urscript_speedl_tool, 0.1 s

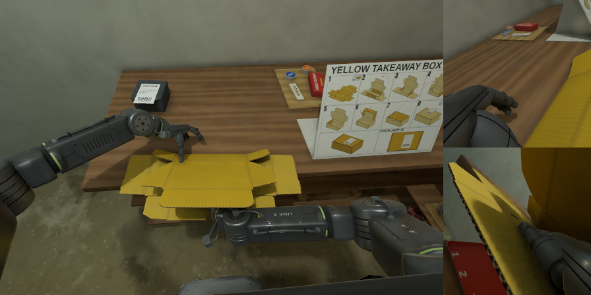R -65 643 270, -22 92 31, -56 -39 73, 26, tips 46 87 63, 22 122 80, 4 130 85, -15 122 82, -34 102 73. L -97 550 409, 37 89 -26, -51 -4 -86, 81, tips 18 21 99, 20 -89 104, 5 -90 105, -8 -33 56, -17 -32 51. Base. Head -5 53. Camera 1420, 0 80 60, 100 0 0

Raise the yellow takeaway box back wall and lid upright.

speedl(in_tool([0.000, 0.000, 0.000, 0.00, 0.00, 0.00]), a=5) # right
rq_move(222) # right
set_thumb([0.000, 0.000, 0.000]) # right
set_index([0.000, 0.000, 0.000]) # right
set_middle([0.000, 0.000, 0.000]) # right
set_ring([0.000, 0.000, 0.000]) # right
set_little([0.000, 0.000, 0.000]) # right
speedl(in_tool([0.057, 0.002, -0.081, -0.34, 0.63, 0.13]), a=5) # left
rq_move(16) # left
set_thumb([0.008, -0.023, 0.004]) # left
set_index([0.000, 0.000, 0.000]) # left
set_middle([0.000, 0.000, 0.000]) # left
set_ring([0.000, 0.000, 0.000]) # left
set_little([0.000, 0.000, 0.000]) # left
set_base([0.000, 0.000, 0.00])
set_head([0.00, 0.00])
